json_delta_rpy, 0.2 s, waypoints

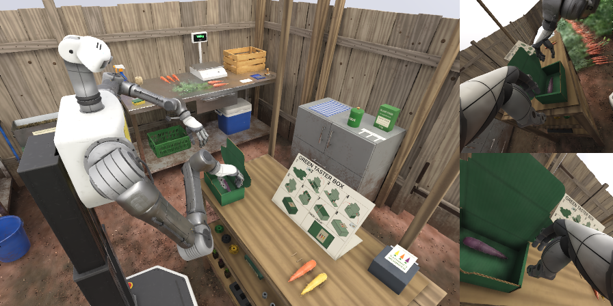R 524 22 1000, 14 -1 -99, 98 -12 14, 43, tips 14 21 134, 25 80 136, 7 80 135, -12 81 131. L 469 331 1067, 8 -15 -99, -47 86 -17, 47, tips 13 -19 134, 25 -82 135, 6 -83 135, -12 -83 131. Base. Camera 124 -809 1822, 35 74 -57, 90 -43 0

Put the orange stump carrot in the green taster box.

{"right": {"position": {"x": 5.4, "y": -54.4, "z": 3.2}, "rotation": {"roll": -0.6, "pitch": 1.0, "yaw": -4.0}, "thumb": {"thumb_x": -0.2, "thumb_y": -0.1, "thumb_z": 0.2}, "index": {"index_x": 0.0, "index_y": 0.1, "index_z": 0.0}, "middle": {"middle_x": -0.1, "middle_y": -0.6, "middle_z": -0.2}, "ring": {"ring_x": 0.0, "ring_y": 0.1, "ring_z": 0.0}}, "left": {"position": {"x": -0.3, "y": 0.9, "z": -0.4}, "thumb": {"thumb_x": 0.3, "thumb_y": -0.3, "thumb_z": -0.5}, "index": {"index_x": -0.3, "index_y": -0.9, "index_z": 0.5}, "middle": {"middle_x": 0.0, "middle_y": 0.0, "middle_z": -0.5}, "ring": {"ring_x": 0.0, "ring_y": 0.1, "ring_z": 0.0}}, "base": {"forward": 0.1, "left": 0.1, "turn_left": 0.0}}
